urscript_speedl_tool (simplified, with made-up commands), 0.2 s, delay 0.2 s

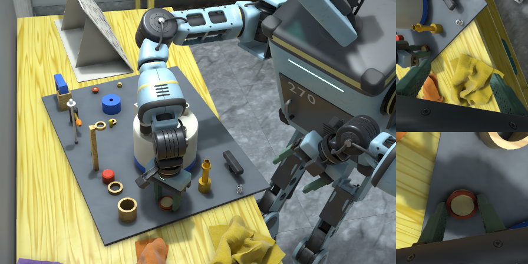R -20 1060 905, 0 100 0, -84 0 54, 46. L 277 880 849, -46 85 25, 75 53 -40, 90. Base. Camera 1911, 4 67 74, 100 -6 0

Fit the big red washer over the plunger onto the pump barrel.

right: speedl(in_tool([-0.012, 0.011, -0.162, 0.00, 0.00, 0.00]), a=5)
right: rq_move(163)
left: speedl(in_tool([0.000, 0.000, 0.000, 0.00, 0.00, 0.00]), a=5)
left: rq_move(46)
set_base([0.000, 0.000, 0.00])
